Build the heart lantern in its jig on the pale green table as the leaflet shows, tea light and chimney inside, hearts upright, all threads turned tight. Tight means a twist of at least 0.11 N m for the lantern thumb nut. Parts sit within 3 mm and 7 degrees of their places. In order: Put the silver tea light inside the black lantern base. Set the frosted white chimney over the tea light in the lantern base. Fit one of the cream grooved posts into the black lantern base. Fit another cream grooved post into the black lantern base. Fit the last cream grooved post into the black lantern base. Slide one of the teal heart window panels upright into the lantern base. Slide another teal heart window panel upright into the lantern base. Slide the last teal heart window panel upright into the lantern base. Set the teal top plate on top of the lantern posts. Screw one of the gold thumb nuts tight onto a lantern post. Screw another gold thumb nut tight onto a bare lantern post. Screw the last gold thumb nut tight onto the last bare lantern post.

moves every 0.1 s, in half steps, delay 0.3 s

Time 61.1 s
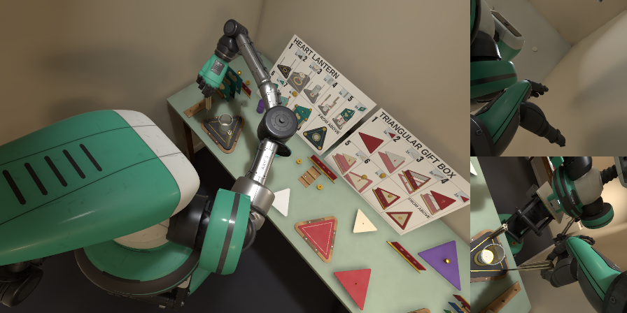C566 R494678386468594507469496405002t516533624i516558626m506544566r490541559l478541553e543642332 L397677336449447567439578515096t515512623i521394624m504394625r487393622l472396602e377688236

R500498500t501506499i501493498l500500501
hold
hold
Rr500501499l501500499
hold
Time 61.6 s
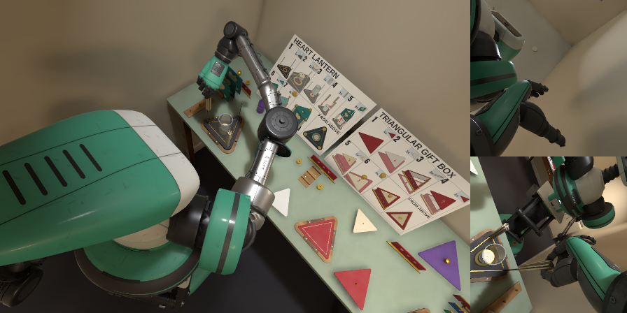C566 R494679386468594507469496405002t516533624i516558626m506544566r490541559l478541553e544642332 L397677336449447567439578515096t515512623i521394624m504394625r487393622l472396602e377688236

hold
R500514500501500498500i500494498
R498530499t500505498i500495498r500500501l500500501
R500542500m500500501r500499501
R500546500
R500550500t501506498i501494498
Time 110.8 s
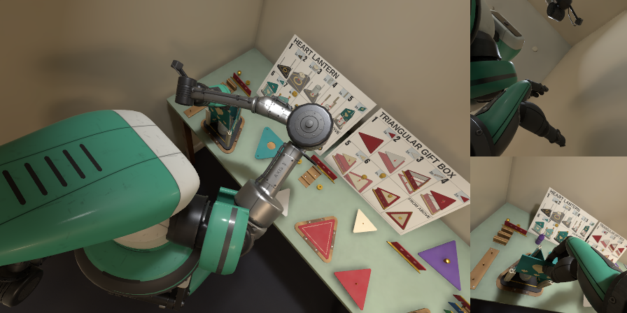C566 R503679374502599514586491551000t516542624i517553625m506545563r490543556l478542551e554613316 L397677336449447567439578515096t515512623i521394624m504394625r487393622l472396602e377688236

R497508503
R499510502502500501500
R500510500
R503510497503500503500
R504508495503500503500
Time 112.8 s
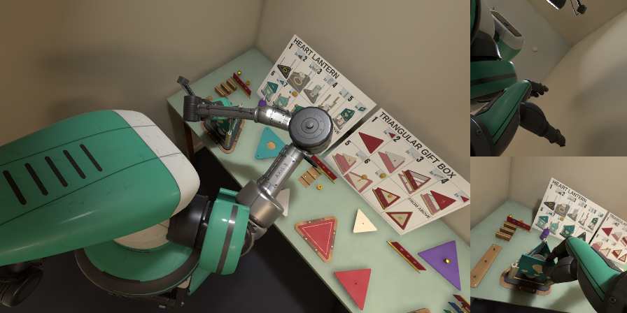C566 R504693373497598520586492550000t516542624i518553625m506545563r490543556l478542551e556619317 L397677336449447567439578515096t515512623i521394624m504394625r487393622l472396602e377688236

R500544500
R498538499
R500528500
R500514500
hold
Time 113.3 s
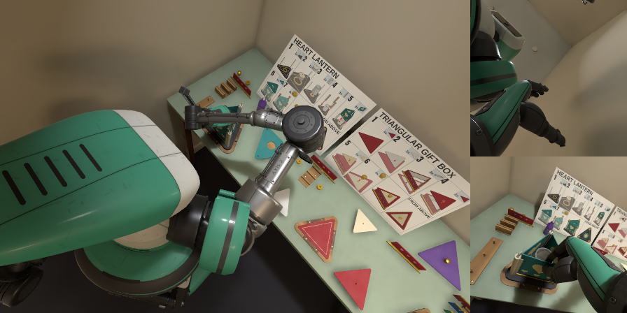C566 R504705373497598520586492550000t516542624i518553625m506545563r490543556l478542551e555624321 L397677336449447567439578515096t515512623i521394624m504394625r487393622l472396602e377688236

hold
hold
Rt501505499i500494498
Rt500501500i500499500
Rt500499500i500501500
Rt500498500i500502500
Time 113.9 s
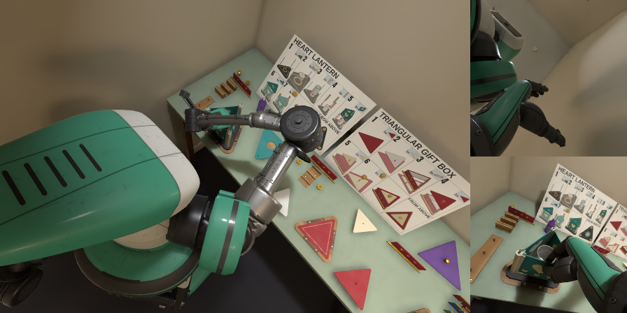C566 R504708373497598520586492550000t516542624i517553625m506545563r490543556l478542551e554626322 L397677336449447567439578515096t515512623i521394624m504394625r487393622l472396602e377688236

Rt500498500i500502500
Rt501497500i500503500
Rt500491500i499509500m500500502r500498504l500498503
Rt500491500m500499507l500499503
Rt499492500i498507500m500500506r500498507l501498506
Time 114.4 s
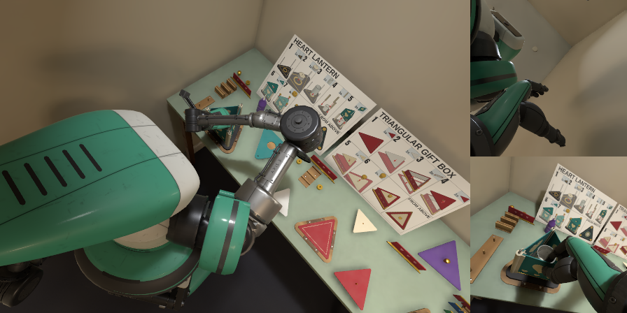C566 R504708373497598520586492550000t515539624i517556625m506545563r490543556l478542551e554626322 L397677336449447567439578515096t515512623i521394624m504394625r487393622l472396602e377688236

Rm500500503r500500504l501500504
Rm500499504r500500504l500500503
Rr500500502l500500502
R500488500m500499504r500500502e501488496
R500470500r500500502e503478490
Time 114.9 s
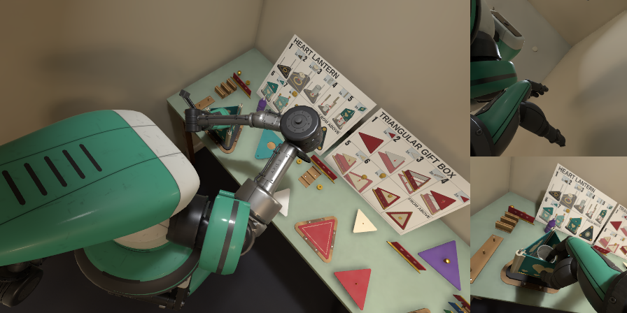C566 R504708373497598520586492550011t515529624i515565625m506544569r490541562l479540557e554626322 L397677336449447567439578515096t515512623i521394624m504394625r487393622l472396602e377688236

R500454500m500501502l500500501
R501446498r500499501
R501444498r500499501
R501452498l501499501
R500468500
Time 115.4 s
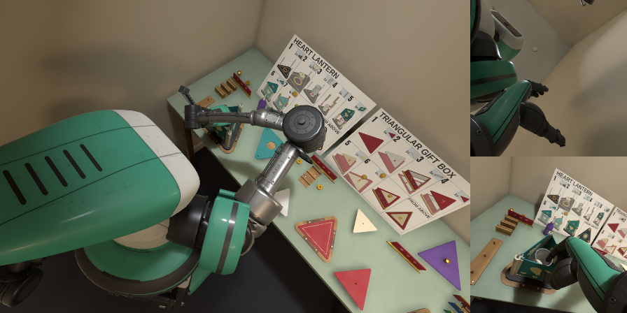C566 R504701373497598520586492550011t515529624i515566625m506543573r490541565l478540558e555623321 L397677336449447567439578515096t515512623i521394624m504394625r487393622l472396602e377688236

hold
R500496503
hold
hold
Rt500498501i499502501
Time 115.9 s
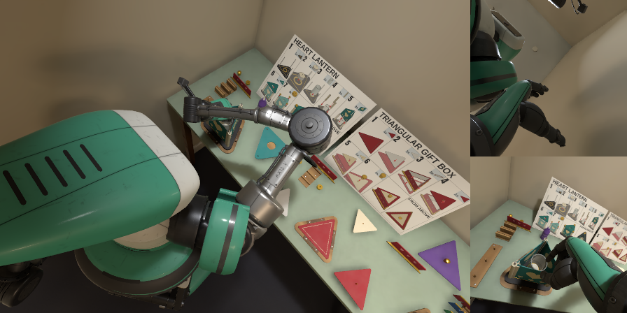C566 R504693372497598520586492550011t515529624i515566625m506543574r490540566l479539560e557620318 L397677336449447567439578515096t515512623i521394624m504394625r487393622l472396602e377688236

Rt500490502i499512502
Rt500476502i499526501
Rt500466499i499533498
Rt501470497i501528496
Rt500480497
hold
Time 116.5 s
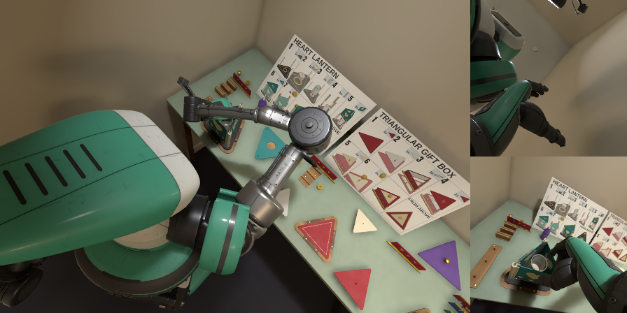C566 R504692373497598520586492550035t515513626i514584627m506544574r490540566l479539560e557620318 L397677336449447567439578515096t515512623i521394624m504394625r487393622l472396602e376688236

Rt500497499
hold
hold
hold
hold
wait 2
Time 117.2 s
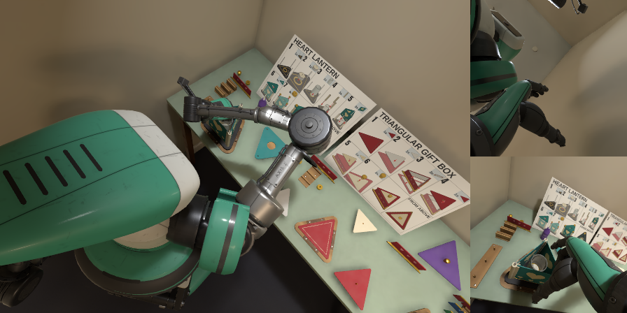C566 R504693373497598520586492550072t515488623i515606623m506544574r490540566l479539560e557620318 L397677336449447567439578515096t515512623i521394624m504394625r487393622l472396602e376688236

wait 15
R501476498t500508502i500489502e503484490
R501450498499498502500t500514502i500484501e506474479
R508422496499494502500t500514501i500483496e519468464
R524410493498488499500i500487489
R551416485497472497500i501488483
R579438477494456498500i500495491
R595460472493448499500t499487498i500497493
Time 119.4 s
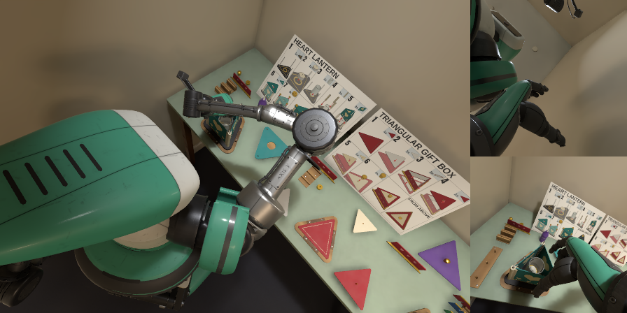C566 R505684372496598520585493552053t515499624i515590624m506544574r490540566l479539560e558615314 L397677336449447567439578515096t515512623i521394624m504394625r487393622l472396602e377688236

R598474472494444498500t500499500i500498498e588560368
R595486472493444496500t500508500i501494496m500500498r500500498l500500498
R592492472494444495500t500506499i500499499m500500501r500501500l501500500
R595498472494444495500t500504497i500501500m500500501r500501500l500500501
R595502472497444495500t500505491m500500501r500500501l500500501
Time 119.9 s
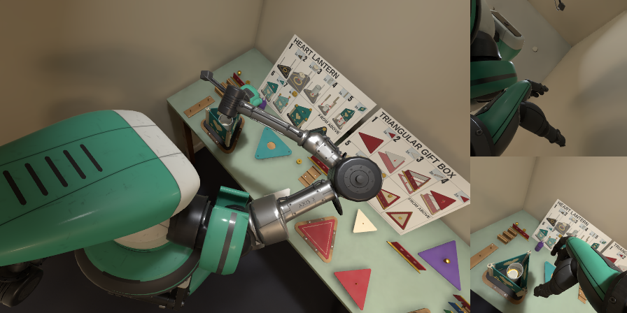C566 R524669367492599513561494579050t515496625i516578608m506544574r490540566l479539560e579621287 L397677336449446567439578516096t515512623i521394624m504394625r487393622l472396602e376688236

R595510472497444495500t501512483
R594520471495444493500t501511493i500498499m500500499r500500499
R588540474495448493500t500498500i500501500m499500500r499500500
R577564478497454495500t500499497i500501500m499500500r499500500
R554590485498466496500t499499497i500499500m501500500r500499500
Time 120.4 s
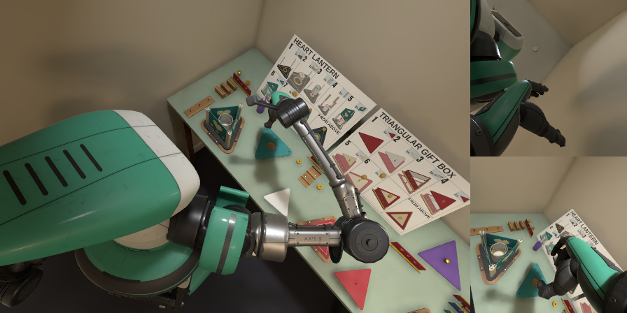C566 R548669359492600505515497599034t516511617i516577607m506544574r490540566l479539560e588642260 L397677336449446567439578515096t515512623i521394624m504394625r487393622l472396602e376688236

R530606491500480497500t499505496i500495499m501500498r500500498l500500498
R511614496500492497500t500502495i500500501m501500500r501500500l501500500e493522484
R503614497t500501498i500499500
R498612499t501500497i500503501r500500501l500500501
R498614499t500500499
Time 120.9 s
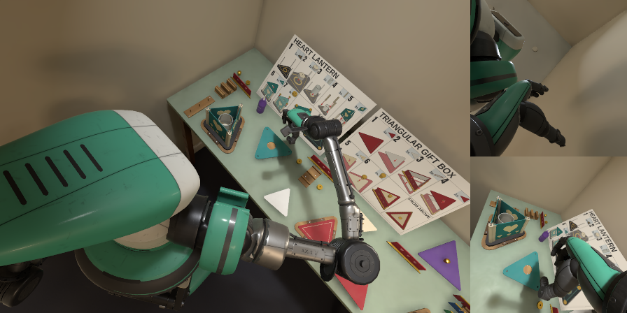C566 R564687354495600500481499598030t515515611i516576607m507544574r490540566l478539559e586651249 L397677336449446567439578515096t515512623i521394624m504394625r487393622l472396602e376688236

R497610500i500502500
R497602500
R497578500
R500552500
R500526500
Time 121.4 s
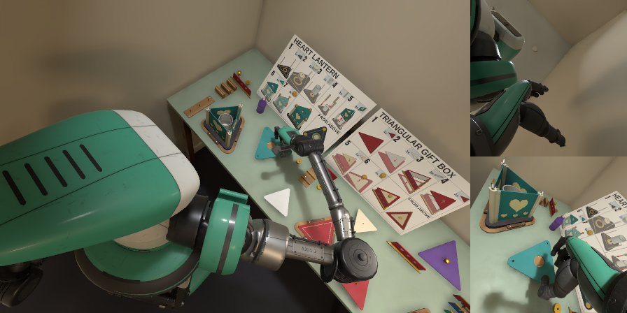C566 R565716354495600499480500598029t516516607i516577608m507544574r490540566l478539559e586653249 L397677336449447567439578515096t515512623i521394624m504394625r487393622l472396602e377688236

hold
hold
hold
R498510499498500499500
R500520497
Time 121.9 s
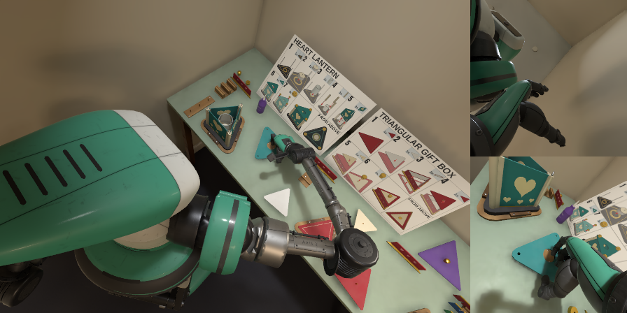C566 R564728354495600500480499598029t516516607i516577607m507544574r490540566l478539559e587652253 L397677336449447567439578515096t515512623i521394624m504394625r487393622l472396602e377688236

R500516497498502499500
hold
hold
R500500500
hold
R500506500
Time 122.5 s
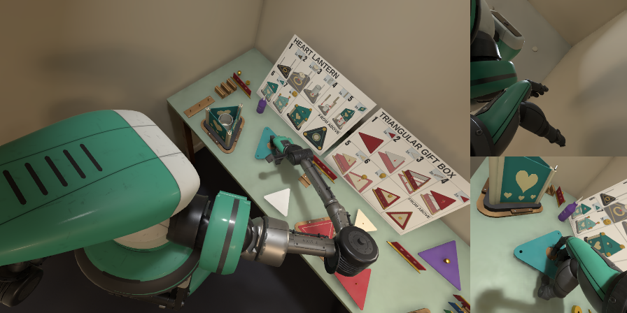C566 R564731354496600499481500598029t516516607i516577607m507544574r490540566l478539559e587652254 L397677336449447567439578515096t515512623i521394624m504394625r487393622l472396602e377688236

R500510500
R500512500
R500510500
R500512500
R500512500501500498500
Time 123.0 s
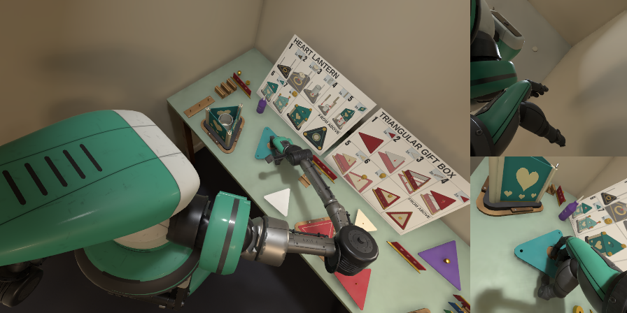C566 R564733354496600499481500598029t516516607i516577607m507544574r490540566l478539559e587651254 L397677336449447567439578515096t515512623i521394624m504394625r487393622l472396602e377688236

R500498500500500500500
hold
hold
R500500500
hold
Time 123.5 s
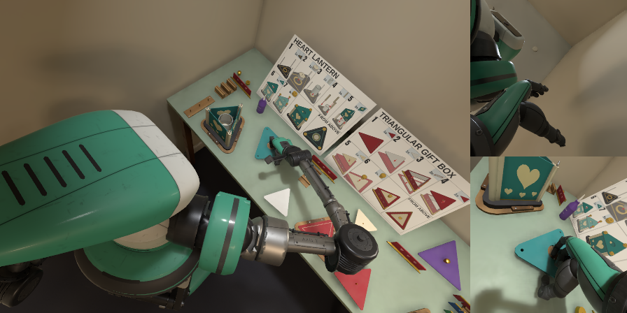C566 R564734354496600499481500598029t516516607i516577607m507544574r490540566l478539559e587651255 L397677336449447567439578515096t515512623i521394624m504394625r487393622l472396602e377688236

hold
Rt500502499i500498500
Rt500505499i500495500
Rt501506499
Rt501504500i501495500
Ri501495500
Rt500501500
Rt500501500i500496500
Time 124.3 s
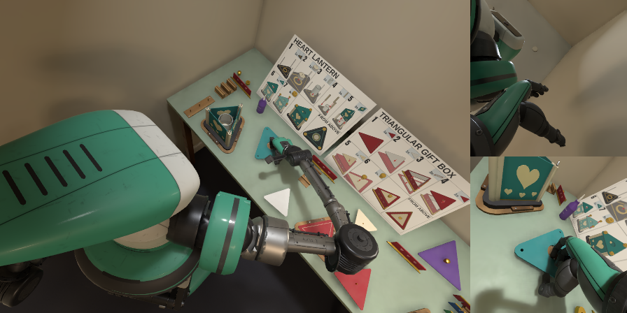C566 R564734354496600499481500598022t516521606i517573607m507544574r490540566l478539559e587651255 L397677336449447567439578515096t515512623i521394624m504394625r487393622l472396602e377688236

Rt500503500i500496500
Rt500499500i499500500
Rt500502499i500498499m500500499r500500499l501500499
Rt500503499i500497499m500500497r500500497l501500497
R501494498t500504499i500496499
R500486500i501496499m500500497r500500497
R500482500m500500497r500500497l501500498
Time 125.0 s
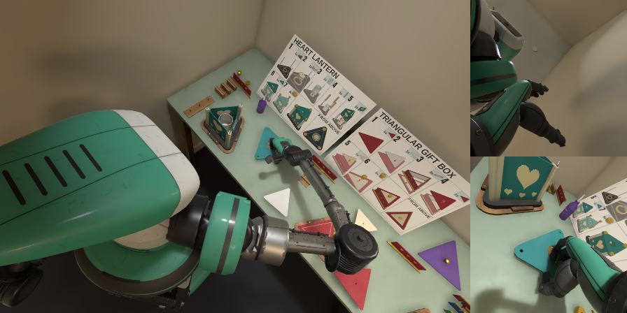C566 R564734354496600499481500598018t517523606i517569607m507544574r490540565l479539559e587651255 L397677336449447567439578515096t515512623i521394624m504394625r487393622l472396602e377688236

R500482500i501495498m500500497l501501498
R498484499m500500497r500500497l500501498
R500486500
R500490500m500500497r500501498l500501498
hold
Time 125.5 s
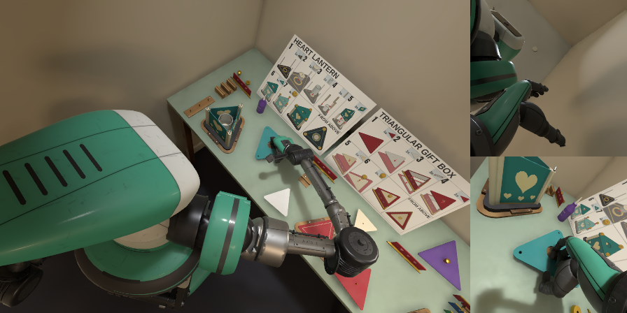C566 R565730354496600499481500598018t517524607i517569608m507544569r490540561l479540555e587652254 L397677336449447567439578515096t515512623i521394624m504394625r487393622l472396602e377688236

hold
Rm500501499r500501499l500501499
R500496500
R500478500
R500454500
R499428502
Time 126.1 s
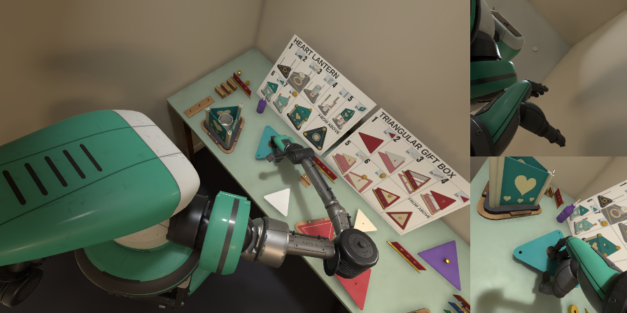C566 R564729354496600499481500598018t517524607i517569608m507544565r490541558l479541553e587652253 L397677336449447567439578515096t515512623i521394624m504394625r487393622l472396602e377688236

R497410503500498500500
R486402507500492500500
R474406513500482503500
R454420524498468506500
R438434535498458506500
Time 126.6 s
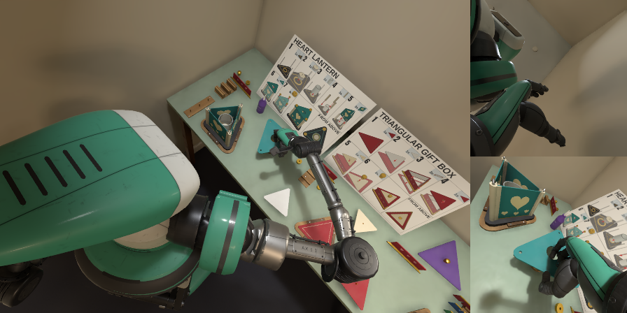C566 R564713354496600500480500598018t517524607i517569608m507545565r490541558l478542552e586652249 L397677336449446567439578515096t515512623i521394624m504394625r487393622l472396602e377688236

R426452540496450507500
R422466542498446509500
R419476542498446509500
R419482542496446507500
R418488544496446507500
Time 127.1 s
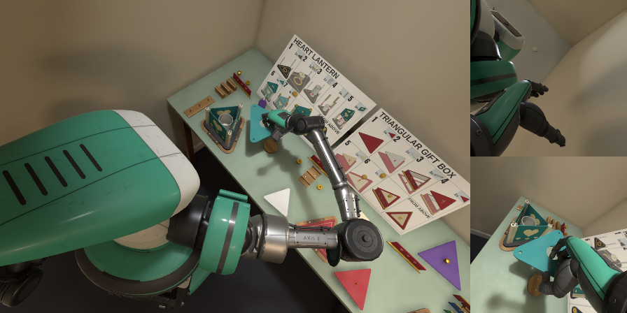C566 R550696361493600496448500586018t517524607i517569608m507545565r490541558l478542552e588646260 L397677336449447567439578515096t515512623i521394624m504394625r487393622l472396602e377688236

R418496544495446506500
R419504542495446506500
R424512539495450506500e455500605
R448526525498466506500e466504570
R476534511500484503500
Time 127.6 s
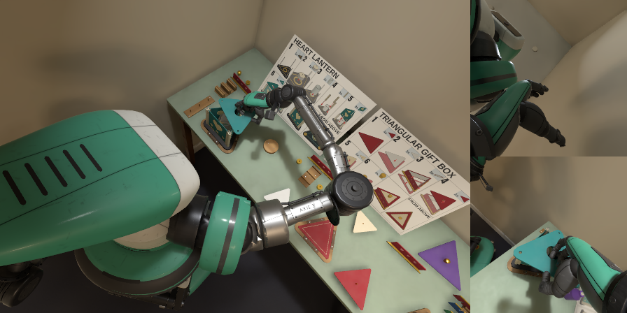C566 R529693372491599488414499551018t517524607i517569608m507545565r490541558l478542552e584640287 L397677336449447567439578515096t515512623i521394624m504394625r487393622l472396602e377688236

R497526500
R501510498
hold
hold
R503508500498502499500
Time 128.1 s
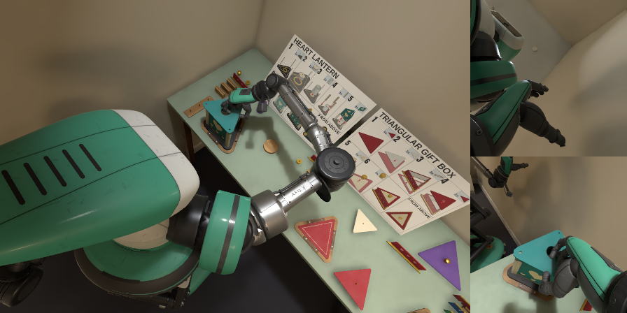C566 R520698376491598484405497532018t517524607i517569608m507545565r490541558l478542552e577641302 L397677336449447567439578515096t515512623i521394624m504394625r487393622l472396602e377688236

R506516499
hold
R500504500
hold
hold
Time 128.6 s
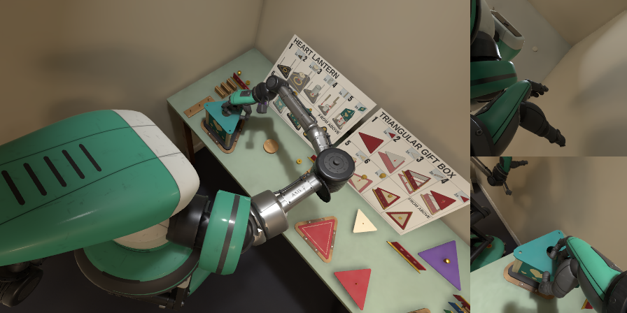C566 R520701376491598484406497533018t517524607i517569608m507545565r490541558l478542552e577641302 L397677336449447567439578515096t515512623i521394624m504394625r487393622l472396602e377688236

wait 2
R502500501
R502504501
R500508500
R500510500
R500510500
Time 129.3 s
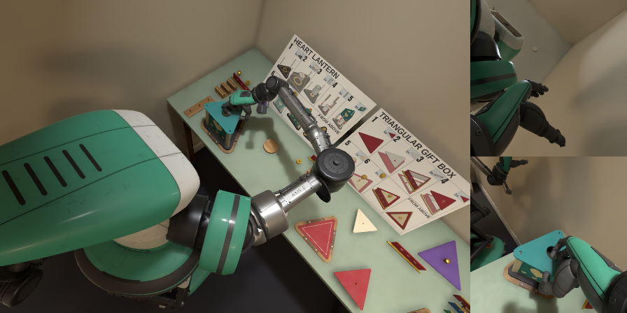C566 R520701376491598484406497533018t517524607i517569608m507545565r490541558l478542552e577642302 L397677336449447567439578515096t515512623i521394624m504394625r487393622l472396602e377688236

R500510500
R500510500
R500510500
R500508500
R500500500
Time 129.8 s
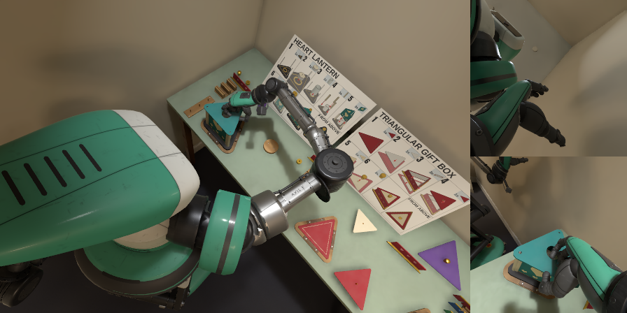C566 R520703376491598484406497533018t517524607i517569608m507545565r490541558l478542552e577643303 L397677336449447567439578515096t515512623i521394624m504394625r487393622l472396602e377688236

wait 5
Ri500496499r499501499
Rt500501499i500498499r500501500
R501500498t500499500i501500500r500499500
Ri500501500r500499500
Rt500498500i500502500
Rt499497500i499503500
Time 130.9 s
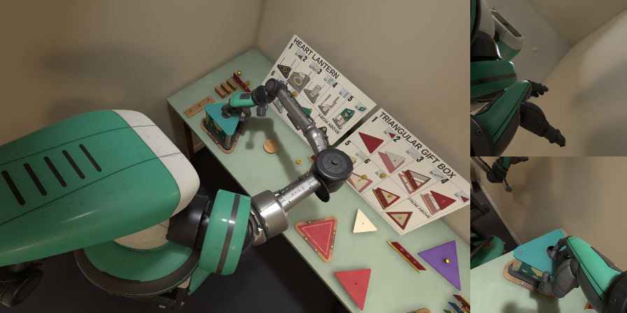C566 R520704376491598484406497533018t517523607i517569607m507545565r490542557l478542552e577643303 L397677336449447567439578515096t515512623i521394624m504394625r487393622l472396602e377688236

Rt499495500i499506500m500499504r500500503l500498502
Rm500500506r500499504l500499503
Rt500498500m500500506l501498505
Rm499500505
Rm499499504r500500502l501499504
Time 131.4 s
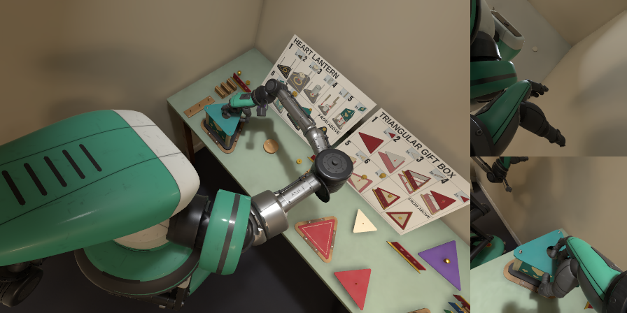C566 R520705376491598484406497533023t516520607i517572607m507544565r490541558l478541553e577643302 L397677336449447567439578515096t515512623i521394624m504394625r487393622l472396602e377688236

R499486502r500500502l500500502
R501466506500502500500r500500504l500500502
R508456522510510500500t500501500i500499500
R520464545523524501500t500504499i500497499m500500499r500500501l500500499
R528476564534534499500t500503500i500497500m501500500r500500501l500500501
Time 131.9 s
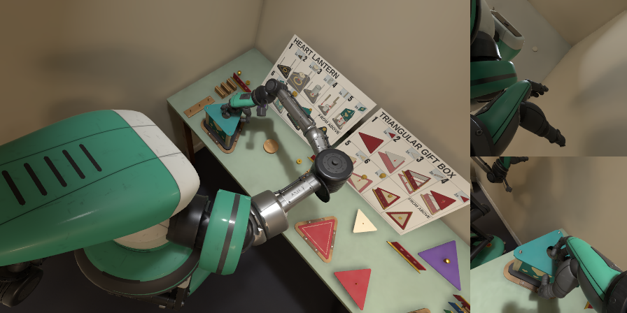C566 R520704376491598484406497533027t516518607i516576607m506543574r490540563l479539558e577643302 L397677336449447567439578515096t515512623i521394624m504394625r487393622l472396602e377688236

R531484572538538498500t500501500i500499500l501500500e512492476
R529492575539538496500t500503499i500497499m500500498r500501498l500500499e507492485
R529498575538538495500t500498500i500499500m500500501r500501500l501500500e504496493
R529506572538538495500t500501500i500497500m500500499r500500499l500500499e501492496
R528510570538536492500t501499500i500501501m500500502r500500501l500500501
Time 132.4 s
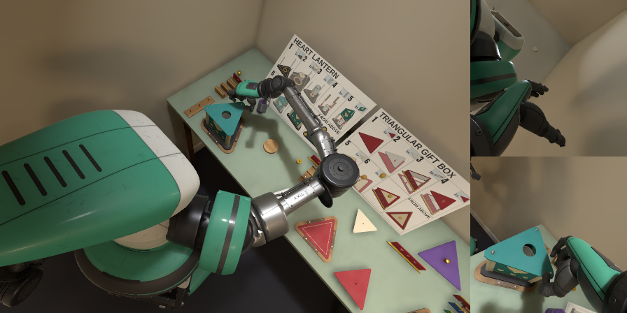C566 R525696389491599506415489551022t516521607i517573607m506543574r490540566l479539560e579641298 L397677336449446567439578515096t515512623i521394624m504394625r487393622l472396602e377688236

R520510558532530493500t500503500i500498500m500501500
R513506541524522493500t501501500i500501500m500500501r500500501
R507504524514512496500
R504502511t500499500
hold
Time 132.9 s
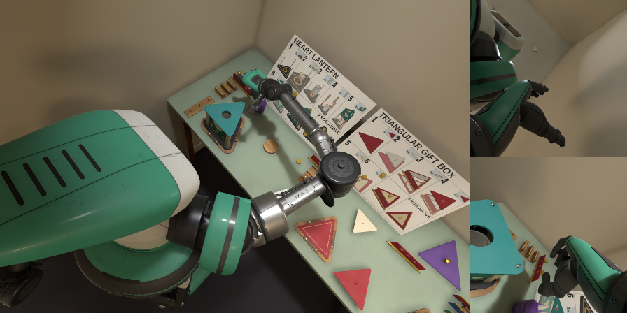C566 R533697408502593537433474569021t517521606i517571607m506543574r490540565l479539559e579638299 L397677336449447567439578515096t515512623i521394624m504394625r487393622l472396602e377688236

hold
hold
B503501500
B511502500
B522504501
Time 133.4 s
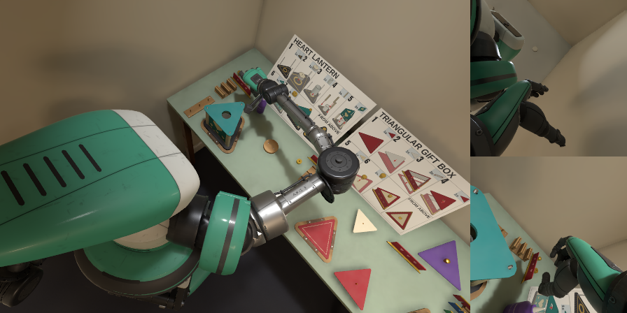C566 R534697411506590542436471571021t517522606i517572607m506543574r490540566l479539560e578636300 L397677336449447567439578515096t515512623i521394624m504394625r487393622l472396602e377688236

B530506502
B534507502
B533507501
B527505501
B517503501
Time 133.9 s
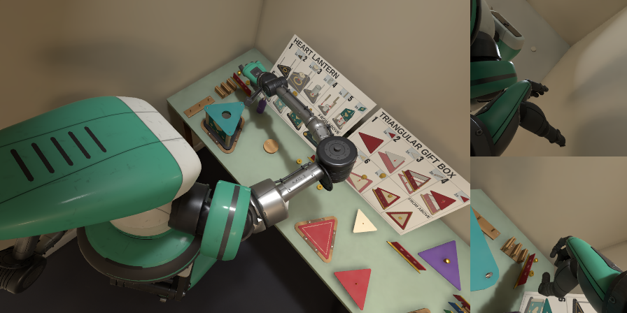C566 R534697421506590542436471571021t517522606i517572607m506543574r490540566l479539560e578636308 L397677346449447567439578515096t515512623i521394624m504394625r487393622l472396602e377688243

hold
hold
hold
hold
hold
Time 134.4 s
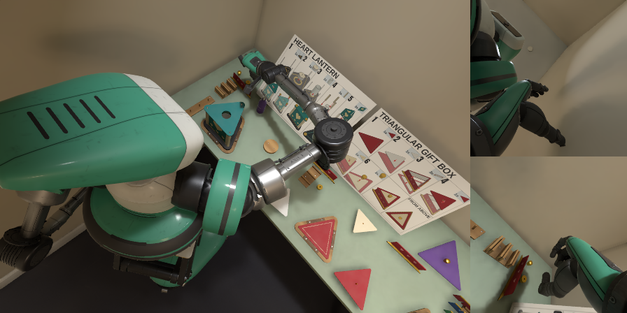C566 R533698432506591542436471571021t517522606i517572607m506543574r490540566l479539560e578636321 L397677356449447567439578515096t515512623i521394624m504394625r487393622l472396602e377688255

hold
hold
hold
R502514510492504501500
R508532522482510503500
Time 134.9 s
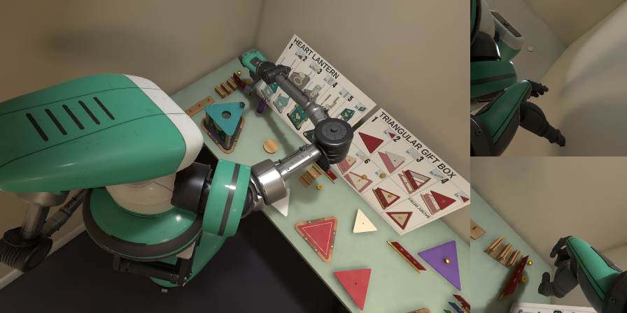C566 R533697432506590542436471571021t517522606i517572607m506543574r490540566l479539560e578636321 L397677356449447567439578515096t515512623i521394624m504394625r487393622l472396602e377688255

R514552537472514506500
R516564547467518506500
R518578551462520508500
R516582550464520509500
R514582543470518509500
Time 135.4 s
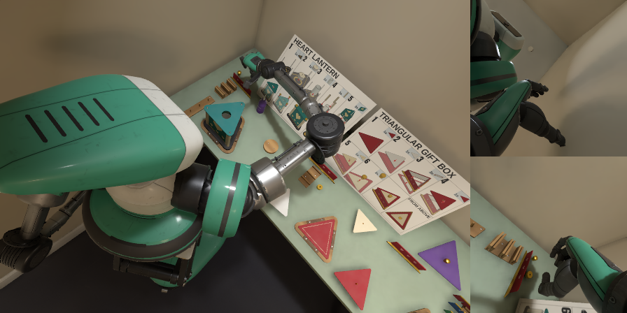C566 R535705436506596528442480579021t517522606i517572607m506543574r490540566l479539560e575639326 L397677355449447567439578515096t515512623i521394624m504394625r487393622l472396602e377688255

R512576533476514507500
R507560516486508504500
R503542505e473522514
R502520501
hold
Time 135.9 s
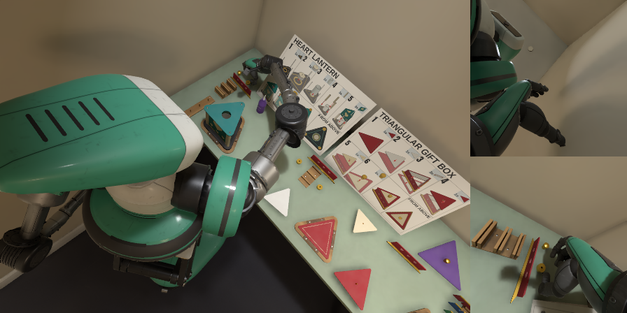C566 R539726446500600500455500589021t517522606i517572607m506543574r490540566l479539560e558653344 L397677355449447567439578515096t515512623i521394624m504394625r487393622l472396602e377688255

hold
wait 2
R500516503500502500500
R501532506
R499528504
R502510501
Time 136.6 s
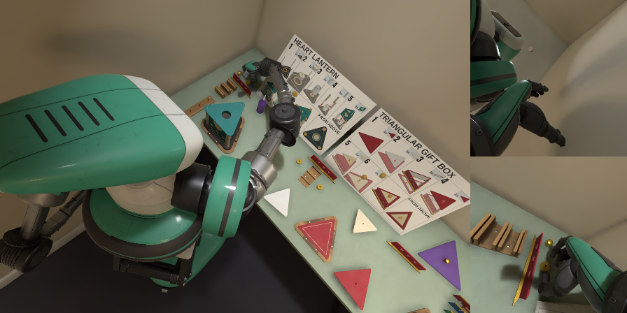C566 R539730446500600500455501589021t517522606i517572607m506543574r490540566l479539560e554657346 L397677355449447567439578515096t515512623i521394624m504394625r487393622l472396602e377688255

hold
hold
hold
hold
R499498502
